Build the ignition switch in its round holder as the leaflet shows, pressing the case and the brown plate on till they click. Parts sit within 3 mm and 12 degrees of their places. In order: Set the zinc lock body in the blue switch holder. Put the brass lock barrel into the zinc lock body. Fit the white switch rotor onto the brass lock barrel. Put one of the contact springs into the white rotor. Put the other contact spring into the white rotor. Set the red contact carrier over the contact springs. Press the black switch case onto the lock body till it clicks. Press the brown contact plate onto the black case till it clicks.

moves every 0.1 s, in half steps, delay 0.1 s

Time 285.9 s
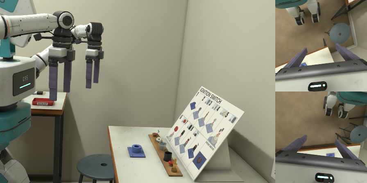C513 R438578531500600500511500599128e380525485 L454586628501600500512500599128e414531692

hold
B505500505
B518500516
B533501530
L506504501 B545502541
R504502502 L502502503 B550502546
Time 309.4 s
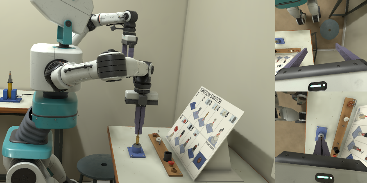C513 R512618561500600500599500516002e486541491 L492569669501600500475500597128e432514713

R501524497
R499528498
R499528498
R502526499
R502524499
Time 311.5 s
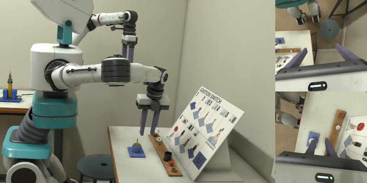C513 R524622572491597521596503529035e489545493 L492569669501600501475500597128e432513713

R570526572541476512500
R555530564534480509500
R539530553525486505500e534536545
R517526534514494503500e517518527
R501518516
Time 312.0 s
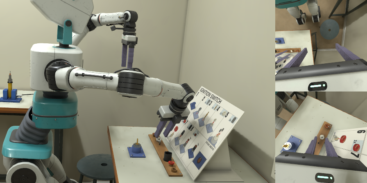C513 R539629589475585546588500547035e501556506 L492569669501600501475500597128e432513713

R498508504
R498502501
hold
hold
R498508504500498500500
R497518509
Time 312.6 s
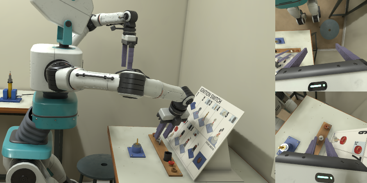C513 R538631590475585547588500547035e502557507 L492569669501600500475500597128e432514713

R494522513
R495518510
R497510507
hold
hold
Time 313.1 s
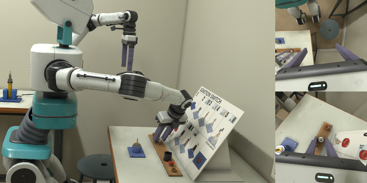C513 R537635592475585547588500548035e503559509 L492569669501600500475500597128e432514713

R500500500502500499495
hold
hold
hold
R500500500500500500495
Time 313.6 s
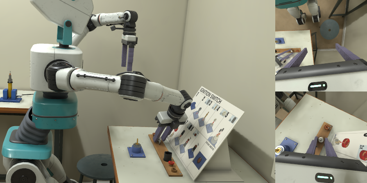C513 R537635593475584547588499548030e503559509 L492569669501600500475500597128e432514713

hold
R500500500500500500495
hold
R500500500500500500495
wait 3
R500486500
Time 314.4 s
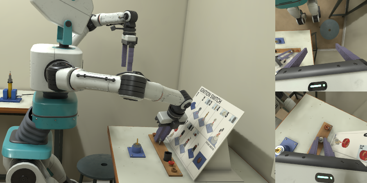C513 R537635593475584547588499548022e503559509 L492569669501600500475500597128e432514713

R497470495497498499500
R479456475486488490500
R459452450473478477500
R442456432464470466500
R435464421457464463500
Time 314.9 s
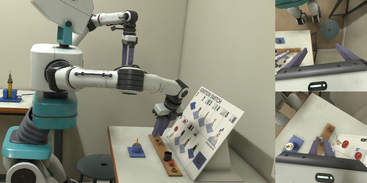C513 R532627587480591536583496555022e500551505 L492569669500600500475500597128e432514713

R433468414454462461500e462442470
R434472416454462461500
R444484427460466467500
R456498443468474473500
R477510467481486486500
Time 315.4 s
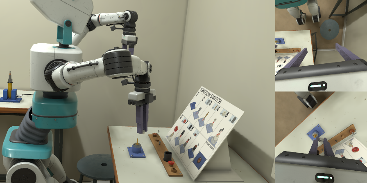C513 R515618565511599496558497581022e490538496 L492569669500600500475500597128e432514713

R491516489
R499512498
hold
hold
hold
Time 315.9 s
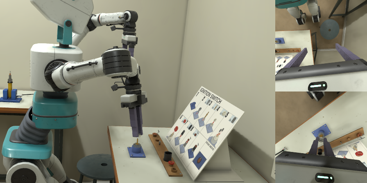C513 R512621561518598489553500585022e490538496 L492569669501600500475500597128e432514713

R500506500
R500512500
R500522500
R500528500
R500530500
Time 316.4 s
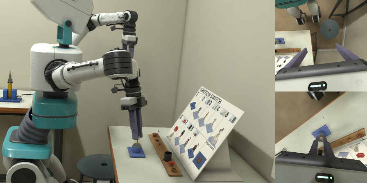C513 R512624561518598489553500585022e490539496 L492569669501600500475500597128e432514713

R500528500
R500518500
hold
hold
R500502500501502502510
R500502500500502500509
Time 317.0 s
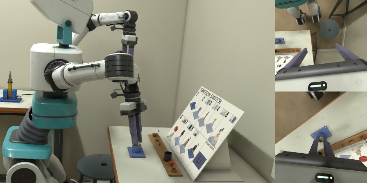C513 R512629561518598489553500585022e492542497 L492569669501600500475500597128e432514713

R500502500500500500500
hold
hold
hold
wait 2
R500484500e496488500
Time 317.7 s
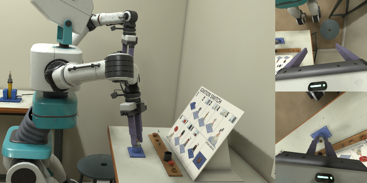C513 R512629561518598489553500585031e492542497 L492569669501600500475500597128e432514713

R506470498501498502495e490486495
R538468492502492506500e488494489
R574472486506484513500e490504488
R601484483509476518500
R613500480509472518495
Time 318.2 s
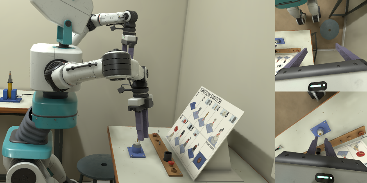C513 R521623559513599492548501588026e489540495 L492569669501600500475500597128e432514713

R602518482507474515500
R581528486505480511500
R545526492503490505500
R513520499
R500510500
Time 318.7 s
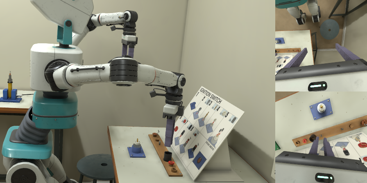C513 R544627555499600500530500595021e495545500 L492569669501600500475500597128e432513713

hold
R500502500
hold
R500504500
R500514500
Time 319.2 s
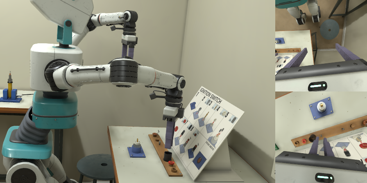C513 R544628555501600500530500595021e495546500 L492569669501600500475500597128e432514713

R500526500
R500532500
R500530500e507506507
R500518500e503498505
hold
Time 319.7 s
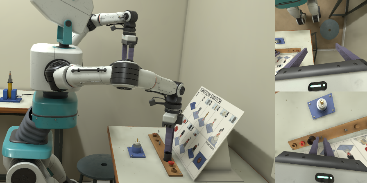C513 R544635555500600500530500595021e496548500 L492569669501600500475500597128e432513713

hold
R500500500500498500479
hold
hold
hold
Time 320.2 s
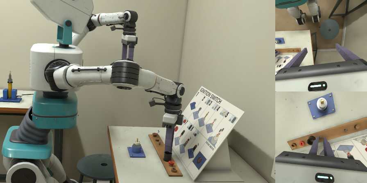C513 R544635555501600500529500596010e496548501 L492569669500600500475500597128e432513713

R498500501
hold
hold
hold
R500484500
R496468500
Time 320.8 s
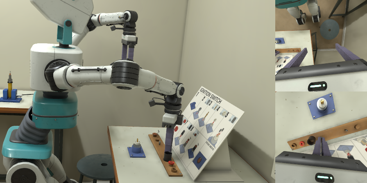C513 R544635555501600500529500596005e496548501 L492569669501600500475500597128e432513713

R471454507500488500500
R444448512498472501500
R416450518498460501500
R401460523500454500500
R407480522501456502500
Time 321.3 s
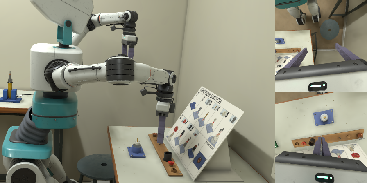C513 R532623558501600500511500599005e492544496 L492569669500600500475500597128e432514713

R424498515499464503500e487496487
R458510508499480503500e495496496
R486516504
hold
hold
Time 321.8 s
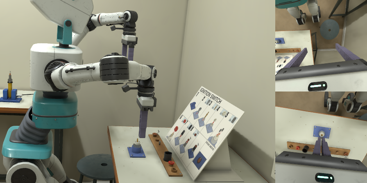C513 R516622561501600500484500599005e488543492 L492569669500600500475500597128e432513713

hold
R500506500
R500512500
R500514500
R501514502
